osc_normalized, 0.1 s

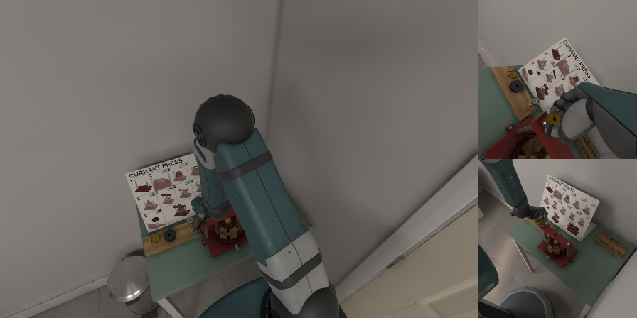R 484 96 220, 3 -8 -100, 95 31 0, 21, tips 15 28 124, 24 64 126, 6 63 125. Base. Camera 14 143 1014, 64 -26 -72, -38 -93 0

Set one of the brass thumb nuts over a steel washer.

[-0.002, -0.001, -0.023, 0.000, 0.000, 0.000, 0.86, 0.000, 0.000, 0.000, 0.000, 0.000, 0.000, 0.000, 0.000, 0.000, 0.000, 0.000, 0.000]
